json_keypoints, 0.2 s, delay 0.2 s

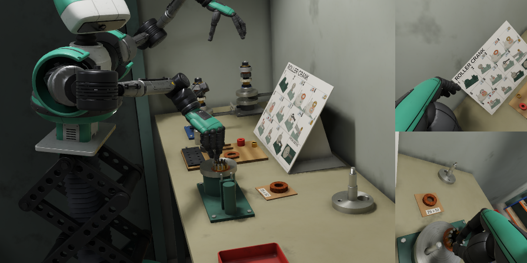R 452 -219 132, 2 -2 -100, 83 -56 3, 0, tips 15 38 124, 16 56 126, 7 44 68, -10 41 60, -21 40 54. L 480 294 384, 0 -1 -100, -100 1 0, 96, tips 15 12 123, 21 -106 124, 4 -106 125, -13 -107 122, -28 -104 102. Base. Camera 581 -1564 660, -12 94 -32, 99 10 -8
{"right": {"points": [449.6, -216.6, 251.6, 443.5, -213.5, 131.3, 460.0, -224.7, 131.9], "thumb": [15.4, 38.0, 124.4], "index": [16.0, 55.8, 125.6], "middle": [6.7, 44.1, 67.7], "ring": [-9.9, 41.4, 59.7], "little": [-21.2, 40.5, 53.9]}, "left": {"points": [479.4, 295.4, 504.0, 422.0, 294.9, 383.8, 538.0, 293.8, 384.3], "thumb": [15.1, 12.0, 123.1], "index": [21.1, -105.7, 124.2], "middle": [4.0, -106.2, 125.3], "ring": [-12.5, -106.9, 121.6], "little": [-28.1, -104.4, 102.2]}, "base": [0.0, 0.0, 0.000]}

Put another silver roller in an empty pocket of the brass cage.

{"right": {"points": [449.9, -216.6, 244.0, 443.8, -213.4, 123.8, 460.3, -224.6, 124.3], "thumb": [15.8, 43.3, 123.1], "index": [16.6, 50.6, 123.9], "middle": [6.7, 44.0, 67.3], "ring": [-10.0, 41.5, 59.1], "little": [-20.7, 40.7, 53.3]}, "left": {"points": [479.5, 295.4, 504.0, 422.1, 294.9, 383.7, 538.0, 293.8, 384.3]}}
